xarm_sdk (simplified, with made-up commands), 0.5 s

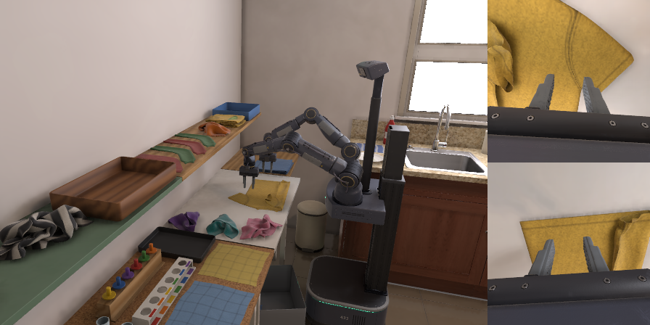R 587 -233 825, 0 0 -100, -100 -6 0, 40. L 632 66 825, 0 0 -100, 100 6 0, 40. Base. Camera 110 1986 1670, 26 -91 -33, -96 -28 1
right.set_servo_cartesian([587.1, -233.4, 825.1, 179.9, 0.0, -86.7])
right.set_gripper_position(312)
left.set_servo_cartesian([632.4, 65.7, 824.6, -179.9, -0.2, 93.2])
left.set_gripper_position(312)
base.move(0.0, 0.0, 0.0)

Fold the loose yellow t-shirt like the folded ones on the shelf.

right.set_servo_cartesian([586.9, -233.5, 825.4, 179.9, 0.0, -86.7])
left.set_servo_cartesian([632.2, 65.6, 824.9, -179.8, -0.2, 93.2])
base.move(5.8, -5.5, -0.1)
